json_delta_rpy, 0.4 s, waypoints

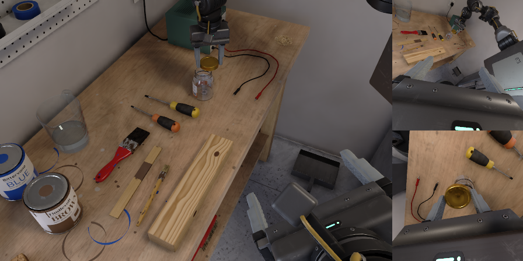R 375 -550 151, 0 1 -100, 99 -15 0, 60. L 486 92 450, -23 -87 -44, -92 5 39, 110. Camera 662 265 788, -19 -64 -74, -95 30 -2

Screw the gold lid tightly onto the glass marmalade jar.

{"right": {"position": {"x": 12.2, "y": -22.9, "z": -3.0}, "rotation": {"roll": -0.4, "pitch": -0.3, "yaw": -0.5}, "grip": 0.45}, "left": {"position": {"x": -0.3, "y": 0.4, "z": 0.1}}}
